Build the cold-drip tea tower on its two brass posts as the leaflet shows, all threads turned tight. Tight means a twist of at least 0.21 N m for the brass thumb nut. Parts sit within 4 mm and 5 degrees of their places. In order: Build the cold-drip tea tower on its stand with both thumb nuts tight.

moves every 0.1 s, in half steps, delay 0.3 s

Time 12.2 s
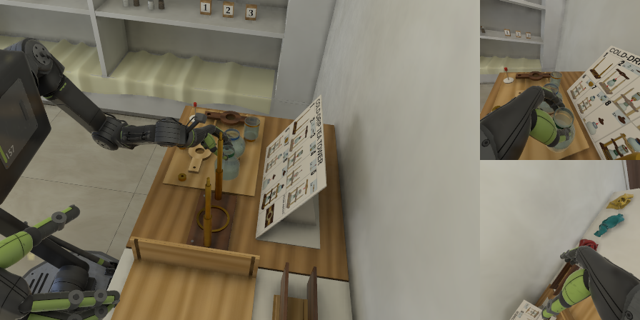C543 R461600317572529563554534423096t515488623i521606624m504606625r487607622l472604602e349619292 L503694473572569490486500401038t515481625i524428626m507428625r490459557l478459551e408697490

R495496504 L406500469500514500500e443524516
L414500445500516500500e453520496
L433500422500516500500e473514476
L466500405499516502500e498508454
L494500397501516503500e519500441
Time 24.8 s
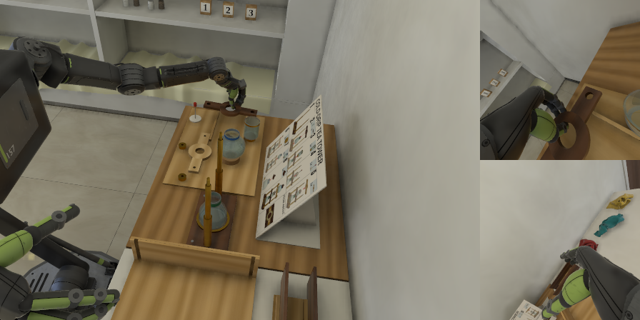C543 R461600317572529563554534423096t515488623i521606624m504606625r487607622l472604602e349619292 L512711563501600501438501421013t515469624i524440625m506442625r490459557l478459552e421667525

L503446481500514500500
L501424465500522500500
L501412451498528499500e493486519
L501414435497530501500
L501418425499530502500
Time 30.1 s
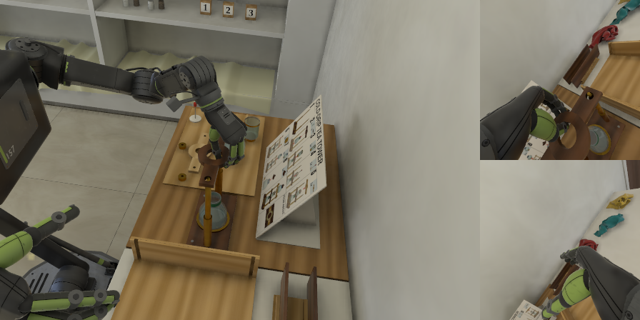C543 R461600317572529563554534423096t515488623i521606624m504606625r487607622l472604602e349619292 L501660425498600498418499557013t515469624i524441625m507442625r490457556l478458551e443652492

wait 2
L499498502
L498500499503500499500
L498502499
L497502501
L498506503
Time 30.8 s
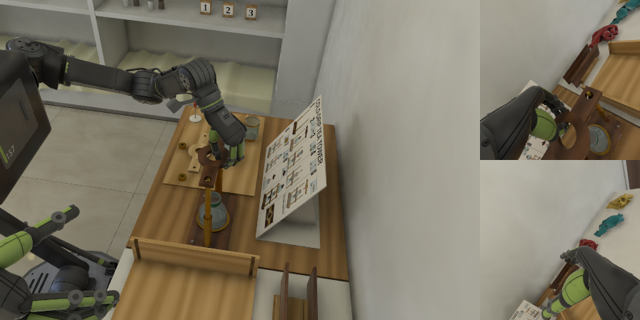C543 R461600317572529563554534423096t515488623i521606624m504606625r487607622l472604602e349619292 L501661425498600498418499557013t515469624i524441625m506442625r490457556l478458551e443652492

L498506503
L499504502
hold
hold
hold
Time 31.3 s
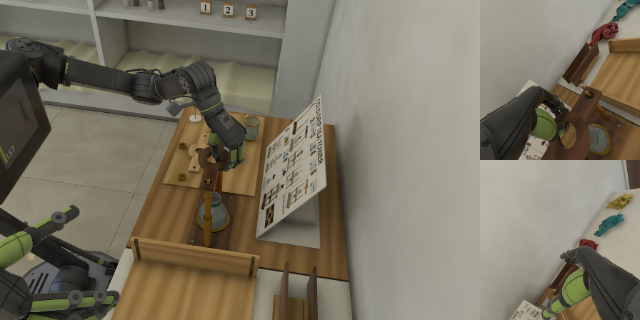C543 R461600317572529563554534423096t515488623i521606624m504606625r487607622l472604602e349619292 L501663425498600500418498557013t516468624i524440625m506442625r490457556l478458551e443653491

L498494503
L498490503498502499500
L499488502
L499494502
L499502502498500499500
L498506503
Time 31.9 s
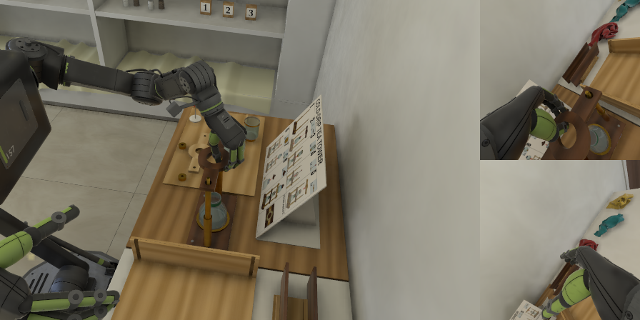C543 R461600317572529563554534423096t515488623i521606624m504606625r487607622l472604602e349619292 L501662425498600499418499557013t516469624i524440625m506442625r490457556l478458551e443653491

L498504503
hold
hold
L497500501
L497506501503500499500
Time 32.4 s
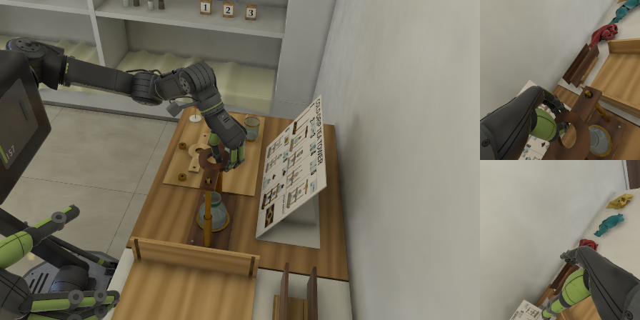C543 R461600317572529563554534423096t515488623i521606624m504606625r487607622l472604602e349619292 L501663425499600499418500558013t516469624i524441625m506442625r490457556l478458551e442653492

L496516502504500498500
L496530502
L498542503
L498546503
L499548502
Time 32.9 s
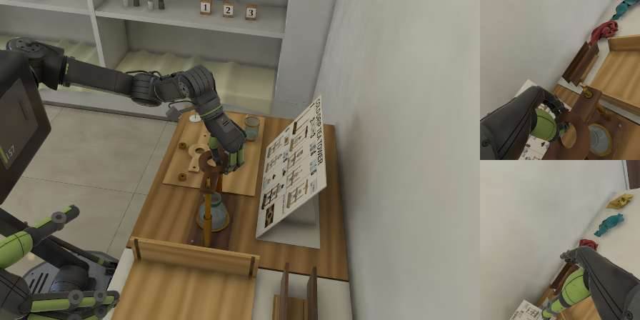C543 R461600317572529563554534423096t515488623i521606624m504606625r487607622l472604602e349619292 L501666425500600500418499558013t516469624i524441625m506442625r490457556l478458551e442654492

L499548502
L499548502
L496548502
L496546502
L498540503
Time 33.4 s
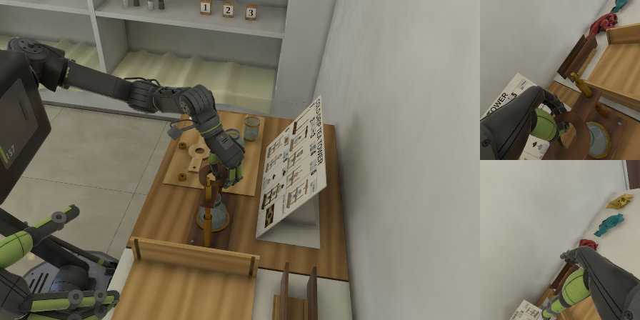C543 R461600317572529563554534423096t515488623i521606624m504606625r487607622l472604602e349619292 L501681425500600500418499558013t516469624i524440625m506442625r490457556l478458551e438663493

L498532503
L499522502
L499514502
L499504502
hold
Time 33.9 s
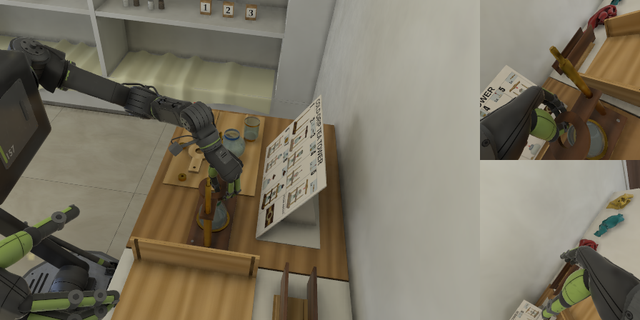C543 R461600317572529563554534423096t515488623i521606624m504606625r487607622l472604602e349619292 L501691425499600500418499558013t516468624i524441625m506442625r490457556l478458551e436668494

hold
Lt501489497i499506498m500504498
Lt500501500i500501500m500501500
Lt500502500i500498500m500498500
Lt500504500i500496500m500496500
Lt500504500i500494500m500492500r500501502l500501501
Lr500503503l501503503
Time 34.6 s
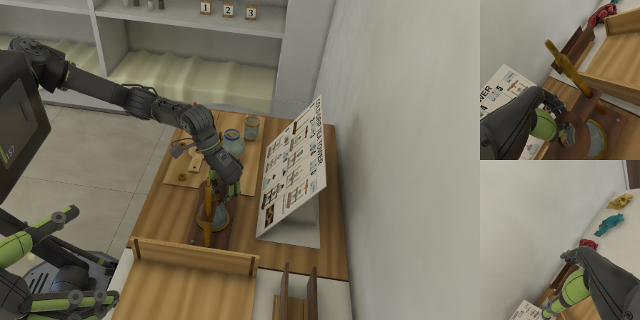C543 R461600317572529563554534423096t515488623i521606624m504606625r487607622l472604602e349619292 L501692425500600500418499558015t515470625i524440625m506441626r490457556l478458551e435669494

Lt500501500r500502506l500501504
Lt500499500m500499500r500501504l500501503
L500486504t500504500i500495500m500495500l500499504
L503464507498496499500r500500502
L518446521493486496500r500500502
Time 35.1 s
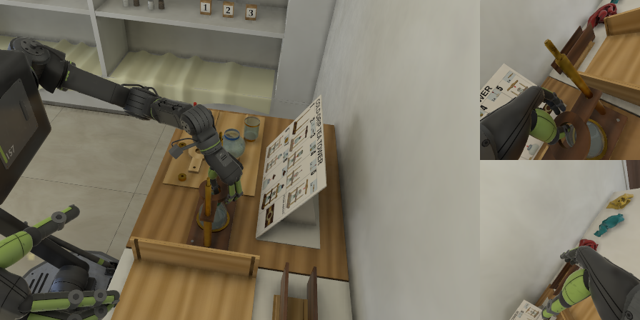C543 R461600317572529563554534423096t515488623i521606624m504606625r487607622l472604602e349619292 L501692425499600500418499558026t515474624i524433625m506433626r490460561l478460555e435669494

L541442543487470494500r500500502l500500501
L555448566481456493500t500510500i500489500m500490500r500500502
L557456579476450489500t500522500i500478500m500479500r500500502
L550470589476448489500r500500502l501501501
L541482595477446488500
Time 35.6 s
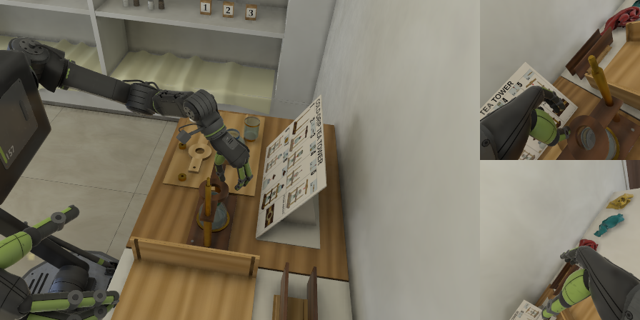C543 R461600317572529563554534423096t515488623i521606624m504606625r487607622l472604602e349619292 L510680433504600491408507539040t515480625i524426625m507425626r490460564l478460558e437665497

L530496602477446488500e470522543
L521508606477448488500t500501500e465526544
L512516607476448489500l500500501
L506522606478448490500
L503526606479450489500
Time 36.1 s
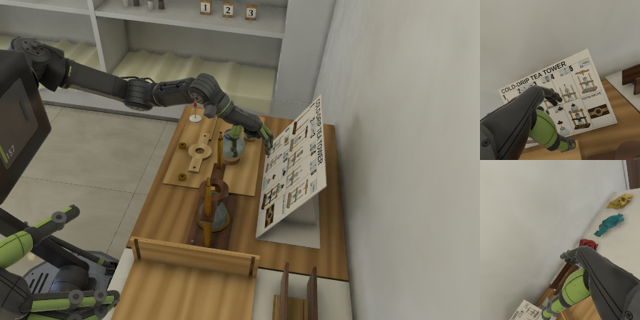C543 R461600317572529563554534423096t515488623i521606624m504606625r487607622l472604602e349618292 L521677459524594476403521486078t515500624i524407625m507407626r490460566l479461559e430670508

L499530606479452489500
L496532607478452490500
L496532604479450492500e465526514
L496532604480450490500e470522510
L497530605479450489500e476520501
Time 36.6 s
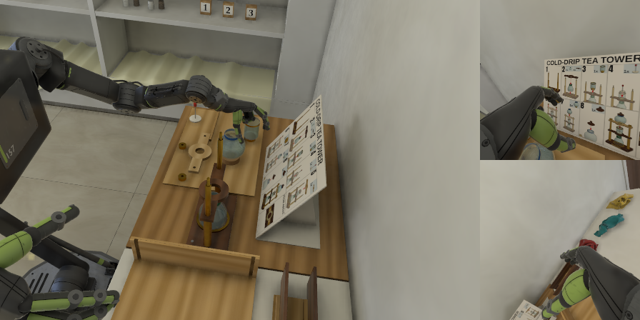C543 R461600317572529563554534423096t515488623i521606624m504606625r487607622l472604602e349618292 L523683484543586472420522444078t515500625i524407625m507407626r490460566l478461560e420678514

L499528602478450490500e484516495
L500528597479452492500
L500524590482456491500
L500518578484462492500
L499516561487470494500
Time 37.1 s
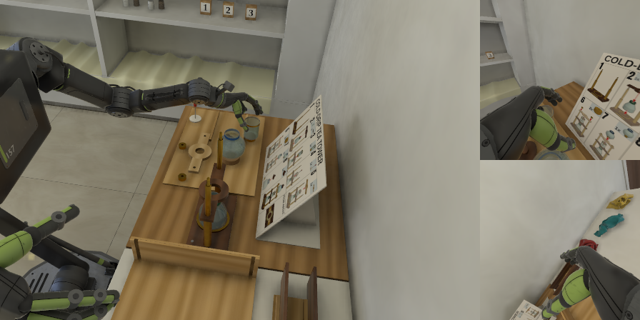C543 R461600317572529563554534423096t515488623i521606624m504606625r487607622l472604602e349619292 L524692515564575481461510408078t515500625i524407625m507407626r490460566l478461560e412684515

L499510542492478495500
L500508526495486497500
L499508513
L498508503
L497506501
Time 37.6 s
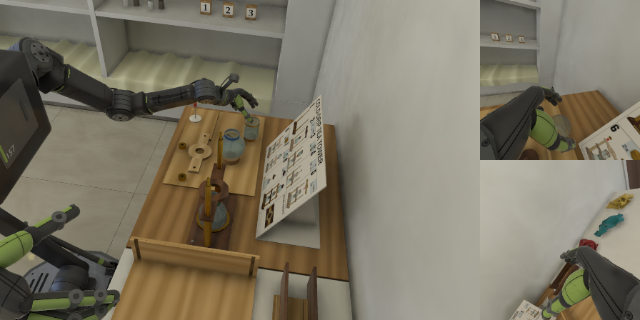C543 R461600317572529563554534423096t515488623i521606624m504606625r487607622l472604602e349619292 L525696530571570490485501401078t515500625i524407625m507407626r490460566l478461560e413685513

hold
hold
L499500502
hold
L498506499
L500522496498500499500
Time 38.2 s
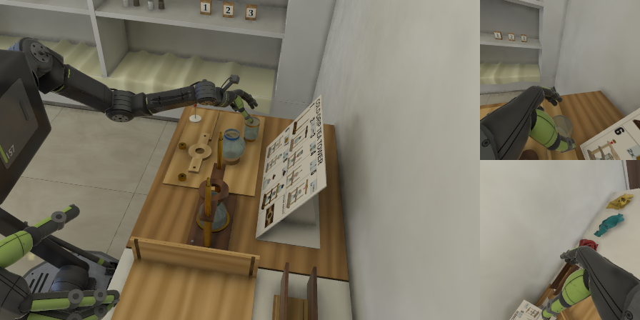C543 R461600317572529563554534423096t515488623i521606624m504606625r487607622l472604602e349619292 L525698531571570491486501401078t515500625i524407625m507407626r490460566l478461560e413685513

L500534496
L499532497
L498526499t500498500i500501500m500501500e494504501
L497522501t500493501i499504501m500504500r500500498l501500499
L499514502t500498500i500502500m500501500r500500499
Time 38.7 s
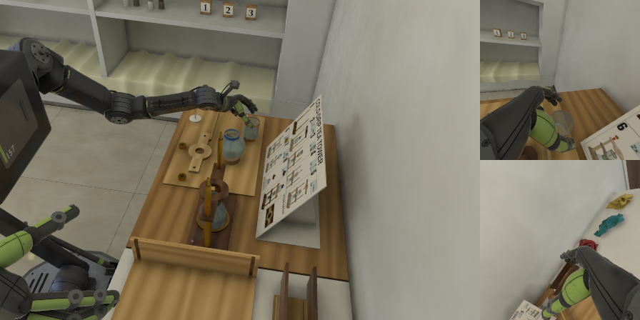C543 R461600317572529563554534423096t515488623i521606624m504606625r487607622l472604602e349619292 L526704530571569490486500401078t515500625i524407625m507407626r490460566l478461560e412687511

Lt500493500i500504500m500504499r500500499l500500498
L499498502t500501500i500499500m500501500r500500501l500500501
Lt500494500i500502500m500505500r500500499l500500499
Lt500498499i500504499m500505500r500500501l500500501
Li500503500m500505500
Lt500497500i500505500m500505500
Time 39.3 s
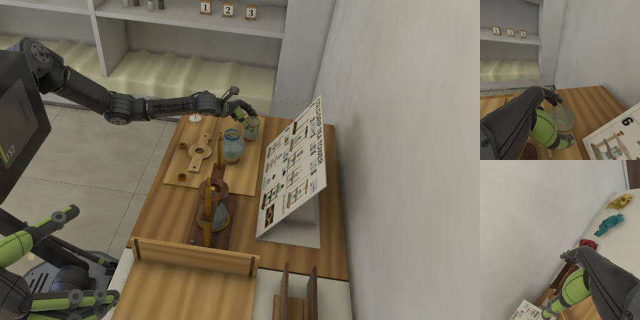C543 R461600317572529563554534423096t515488623i521606624m504606625r487607622l472604602e349619292 L526707530572569490486500401069t515494625i524410626m506411625r490460566l479461559e412687511

Lt500495500i500505500m500505500
Lt500495500m500501500
Lt500501500i500505500m500499500
Li500505500
Lt500497500i500501500m500502500
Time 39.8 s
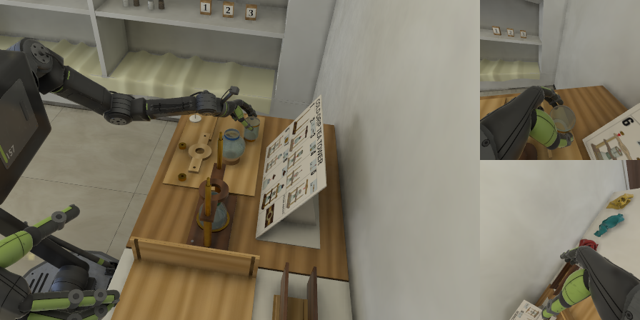C543 R461600317572529563554534423096t515488623i521606624m504606625r487607622l472604602e349619292 L526707530571569490486500401056t515489624i524418625m506418625r490460566l478461560e412687511

Lt500488499i500502500m500505499r500500498l501500499
Lt501482498i499505500m500508499r500500497l501500497
Lt501482497i499508499m500508498r500500497
L497496501t501482498i499510499m500510498r500500497l501500497
L497486501r500500497
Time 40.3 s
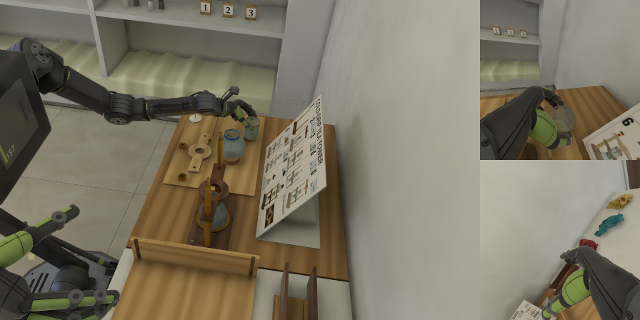C543 R461600317572529563554534423096t515488623i521606624m504606625r487607622l472604602e349619292 L526707530571569490486500401053t515487624i524419625m506418625r490460565l479461559e412687511

L499472502r500500497l500500498
L499456502r500500497l500500498
L499450502
L499458502t502482497r500499497l500499498
L498470503
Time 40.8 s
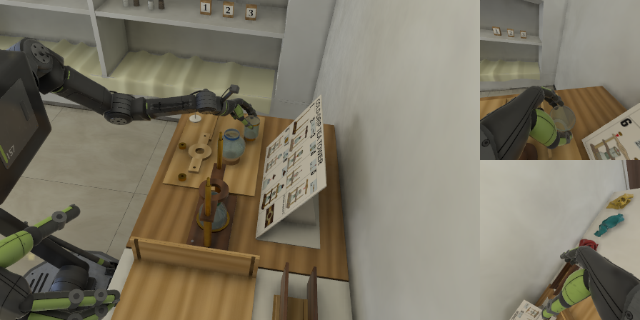C543 R461600317572529563554534423096t515488623i521606624m504606625r487607622l472604602e349619292 L526704530571569490486500401052t515486625i524420625m506419625r490460560l479460555e412687512

L496484502
Lr500499499l500499499
hold
hold
Lr499499499l500499499
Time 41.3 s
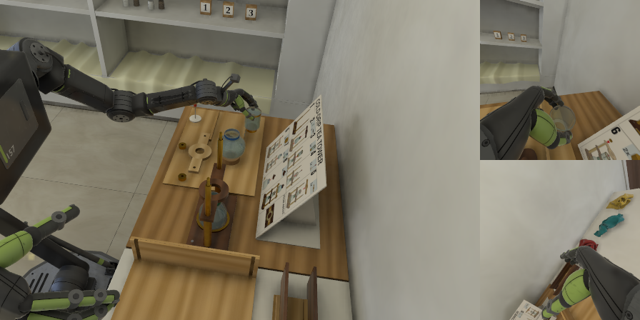C543 R461600317572529563554534423096t515488623i521606624m504606625r487607622l472604602e349619292 L526696530571569490486500401052t515486624i524420625m507419625r490459557l479459552e414685512

hold
L500498500
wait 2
L497496501
hold
L499494497
L501480479500504500500
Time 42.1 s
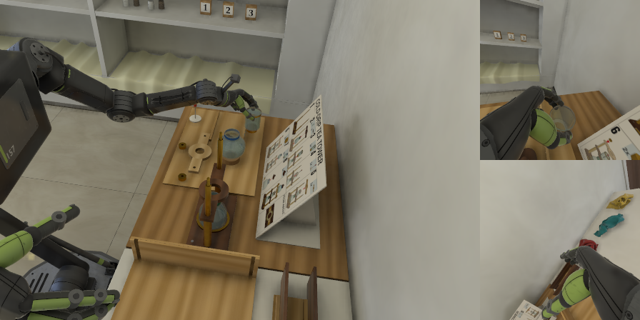C543 R461600317572529563554534423096t515488623i521606624m504606625r487607622l472604602e349619292 L526696530571569490486500401052t515486624i524420625m507419625r490458556l478458551e414685512

L504464457500506500500
L503448436500508500500e517490487
L502438418500512500500
L499436412500512500500
L497438408499512502500
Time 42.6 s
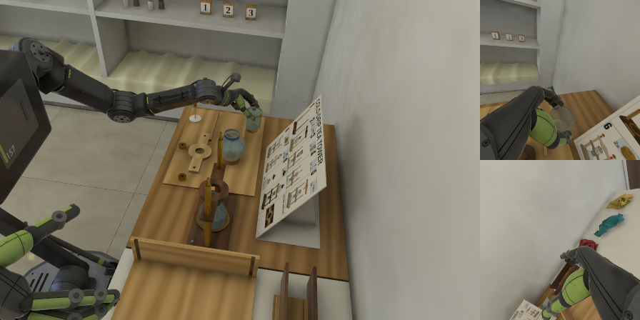C543 R461600317572529563554534423096t515488623i521606624m504606625r487607622l472604602e349619292 L527691523571569488483500401052t515486624i524420625m507419625r490458556l478458551e416684510

L492438408499514502500
L490440408500514500500e525488471
L486444410500512500500e525486468
L484446409500512500500e526486462
L481446407498512499500e527486458
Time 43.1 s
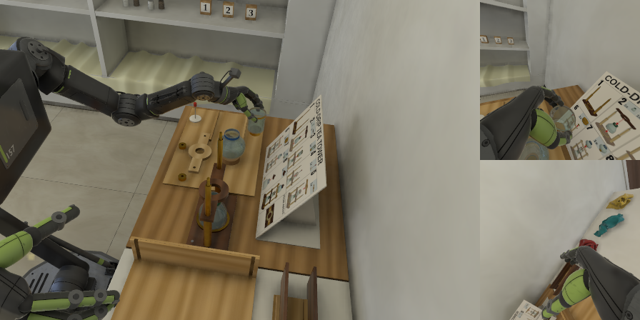C543 R461600317572529563554534423096t515488623i521606624m504606625r487607622l472604602e349618292 L526676500569570481473500404052t515486624i524420625m507419625r490458556l478458551e422682503

L478448408499512502500e525484457
L475450406499512502500e528476468
L473452405500514500500e529464488
L469460407500514500500e526464488
L464464408498514499500e521474471
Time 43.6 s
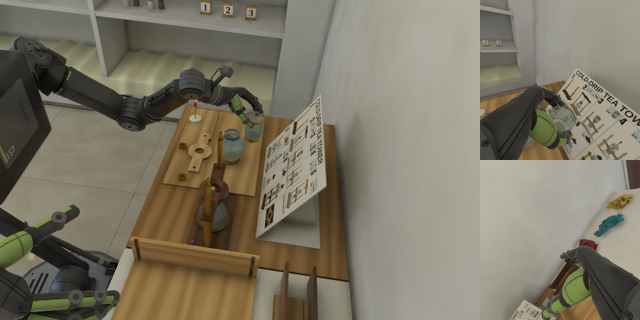C543 R461600317572529563554534423096t515488623i521606624m504606625r487607622l472604602e349619292 L521660471566570472461500408052t515486624i524420625m507419625r490458556l478458551e430677491

L457476404499514502500e513490454
L451486405499516502500e505500451
L444506417500516500500e493514462
L440526434500516500500e482528477
L445540456499514502500e474536493
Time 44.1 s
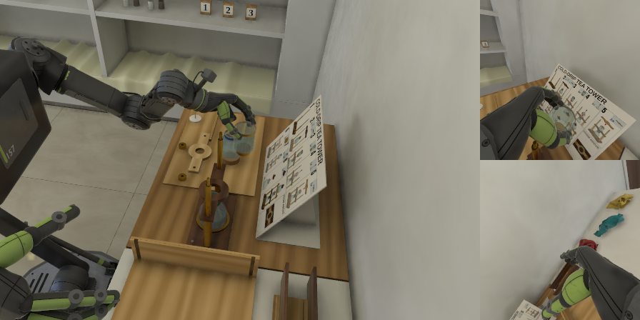C543 R461600317572529563554534423096t515488623i521606624m504606625r487607622l472604602e349618292 L511652444562570464450500414052t515486624i524420625m507419625r490458556l478458551e435672482

L455546478499512502500t503482498r500499500e471538505
L467542493500510500500e474534512
L477532499500506500500e480524513
L487518501
L494510501
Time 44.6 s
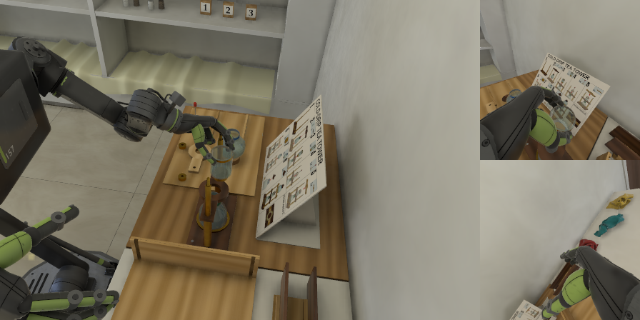C543 R461600317572529563554534423096t515488623i521606624m504606625r487607622l472604602e349619292 L497662430556571457439500421052t516486625i524420625m507419625r490458556l478458551e428681481

L497506501
L499504502
hold
hold
L498496503t501482497
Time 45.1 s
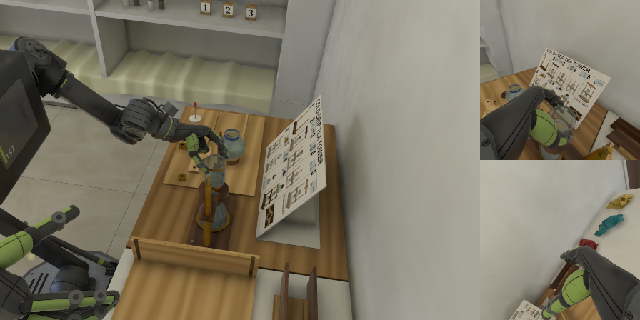C543 R461600317572529563554534423096t515488623i521606624m504606625r487607622l472604602e349619292 L495666429555571456438500422052t516486625i524420625m507419625r490457556l478458551e426683483

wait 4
L498496503
hold
hold
hold
L495506504
L492516505501500498500
L495514504t500482497
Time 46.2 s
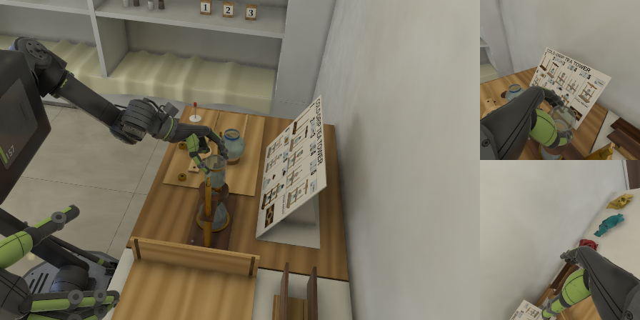C543 R461600317572529563554534423096t515488623i521606624m504606625r487607622l472604602e349619292 L495667429555571456438500422052t516486625i524420625m507419625r490457556l478458551e426683483

L498506503
L498502503
hold
hold
hold
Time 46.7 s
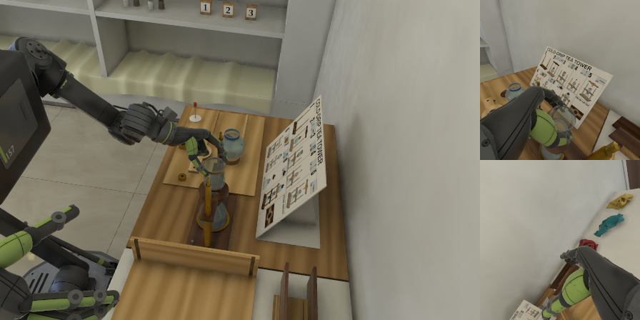C543 R461600317572529563554534423096t515488623i521606624m504606625r487607622l472604602e349619292 L494670430556571456437501422052t515486624i524420625m507419625r490457556l478458551e424685484

L497500501
L497506501499500502500
L497508501
L499506502
L498506503
L498508503
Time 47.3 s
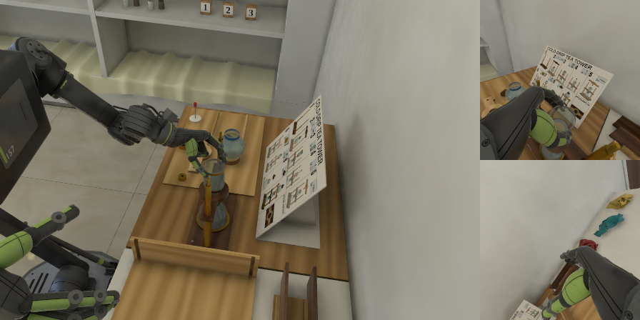C543 R461600317572529563554534423096t515488623i521606624m504606625r487607622l472604602e349619292 L494671430555571456438500422052t515486624i524420625m507419625r490457556l478458551e424686484

L496508502
L499506502
L499506502
L498508503
L498508503
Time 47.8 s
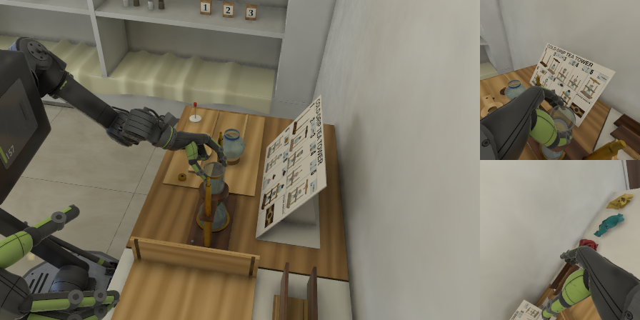C543 R461600317572529563554534423096t515488623i521606624m504606625r487607622l472604602e349619292 L494674430555571456437500422052t515486624i524420625m507419625r490457556l478458551e422687484

L498506503
L496506502
L499496502
L499496502
hold
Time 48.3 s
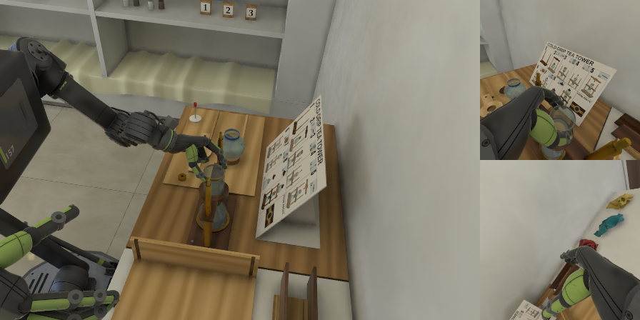C543 R461600317572529563554534423096t515488623i521606624m504606625r487607622l472604602e349619292 L494676430555570456437500422052t515486624i524420625m507419625r490457556l478458551e421688485

hold
hold
Lt502482497m499509499
Lt502486498i499507499m499506499
Lt501495500i500502500m500502500
Lt500501500i500499500m501499500
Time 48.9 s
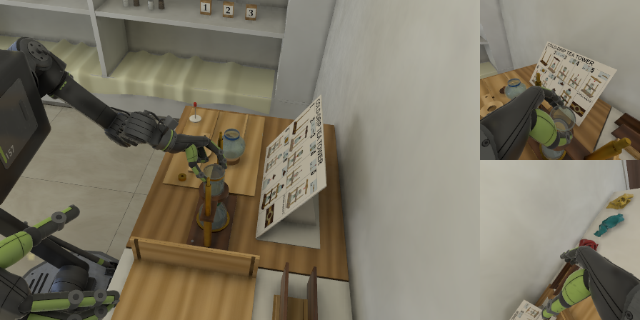C543 R461600317572529563554534423096t515488623i521606624m504606625r487607622l472604602e349619292 L494676430555571456437500422054t515488624i524419626m506418625r490457556l478458551e421688485

Lt500503500i500497500m501497500
Lt500504500i500495500m500495500
hold
Lt500503500i500498500m500499500r500501502l500501501
Lt500501500r500503503l501502505
L496496502t500505500i500495500m500496500r500502506l500501503
L493478503t500505500r500501504l501501505
L488456504l500500503
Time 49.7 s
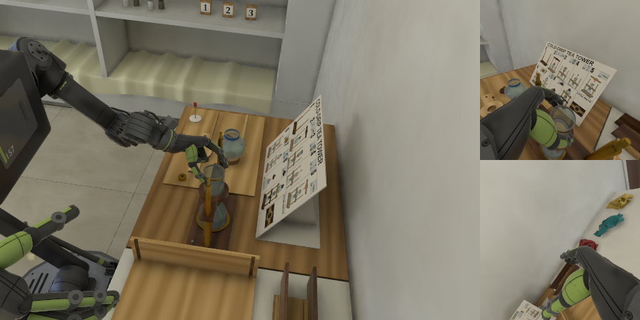C543 R461600317572529563554534423096t515488623i521606624m504606625r487607622l472604602e349619292 L494676430555571456438500422063t515492624i524415626m507414625r490459558l478459553e421688485

L482442495r500500502
L475438487r500500502l500500502
L473444497r500500502
L475454513r500500502
L480468520r500500502l501501501
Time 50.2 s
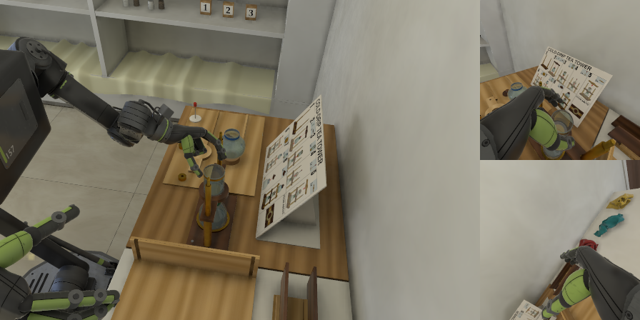C543 R461600317572529563554534423096t515488623i521606624m504606625r487607622l472604602e349619292 L491666429555571456438500422072t515497624i524410626m507410625r490460563l478460557e424685482

L487480517
L492490512
hold
hold
hold
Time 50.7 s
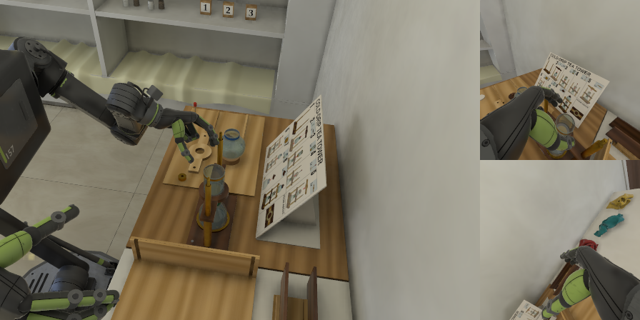C543 R461600317572529563554534423096t515488623i521606624m504606625r487607622l472604602e349619292 L486657432555571456438500422072t515497624i524410626m507410625r490460566l479461560e428682480

hold
Lt500502500i499497500m499505499
Lt500506500i496492500m498522491
Lt500511499i494488499m499541470
Lt500512499i494489498m501537456
Lt500509499i495494499
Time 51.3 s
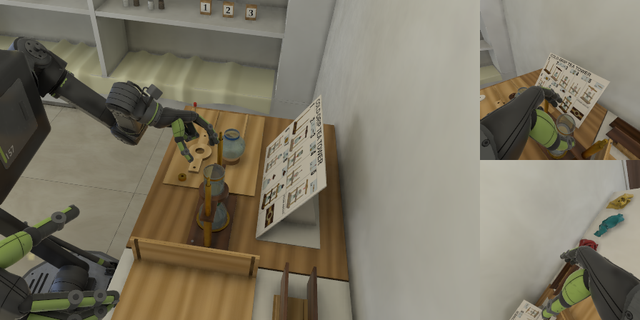C543 R461600317572529563554534423096t515488623i521606624m504606625r487607622l472604602e349619292 L486657432555571456438500422072t515498624i523408626m506414624r490460566l479461560e428681480

Li497497499m501505484
Lm500502493
Lm500500495
L497496505e495504490
L498486525500494500500e481520462
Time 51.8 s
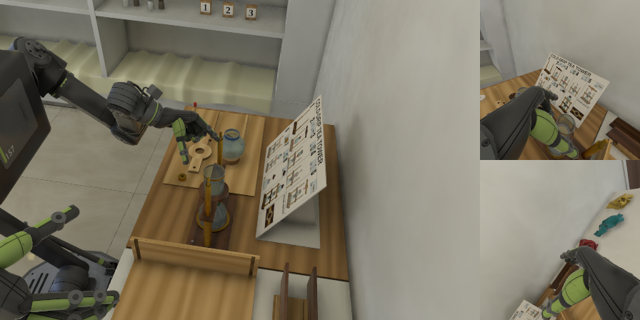C543 R461600317572529563554534423096t515488623i521606624m504606625r487607622l472604602e349619292 L486657432555571456438500422071t515512623i515395624m506457578r490460566l479461560e428681480

L501478550500488500500t500490501i500505501e475526451
L507482578501484498500t500484501i500512501e481518478
L513490598501480498500t500486501i500512501e490512515
L517506608499476497500t500488500i500509499e490512539
L516518605499476497500t500487500i500510500e484516547
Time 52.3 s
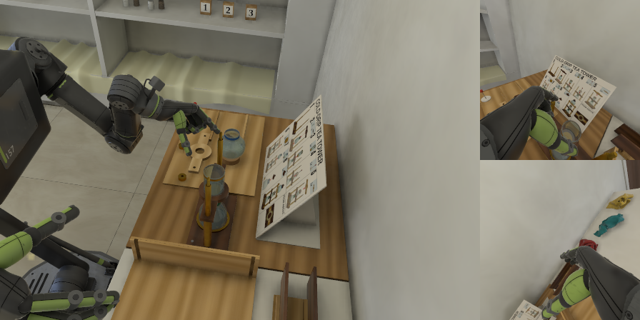C543 R461600317572529563554534423096t515488623i521606624m504606625r487607622l472604602e349618292 L487654439557571459442500419063t515506624i515400625m506456574r490460566l479461560e424685474

L512528605501478498500t500487500i500511500e477520552
L509532601501478498500t500488500i500512500e469522552
L505538600499478497500t500491500i500511500e462522549
L500540600498480499500t500501500i500502500e458524547
L493542600500480500500t500494499i501508499m500500498r500499499l500500499e455522545
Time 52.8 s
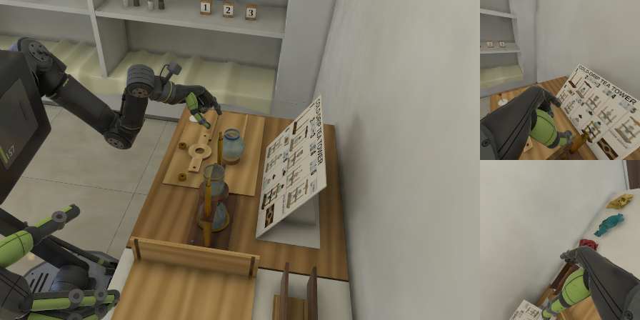C543 R461600317572529563554534423096t515488623i521606624m504606625r487607622l472604602e349619292 L492659470566570473462501408029t515483625i515421626m506456574r490460566l479461560e418690487

L489542600501480498500t500500499i500503500m499500500r500500501l500501500e452522543
L483542598501480498500t500493499i500509499m500500499r500500499l500500499e448520541
L477542599501478498500t500500501i499500500m500500501r500500501l500500501e446518537
L472540596501480498500t500495500i500505499m501500500r500500499l501500500e445516534
L469540597500480500500t500502500i500498500m500500501r500500501l500500501e444514533
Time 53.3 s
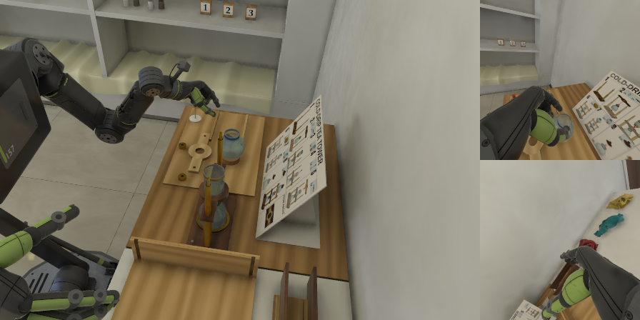C543 R461600317572529563554534423096t515488623i521606624m504606625r487607622l472604602e349619292 L491671498571569486480501402019t515477624i515430625m506456573r490460566l479461559e405697499

L466538595498480499500t500502500e443510530
L463538595499480497500e442510527
L460540596501480498500e443508523
L459538595500480500500e447506521
L458536592500482500500e452502517
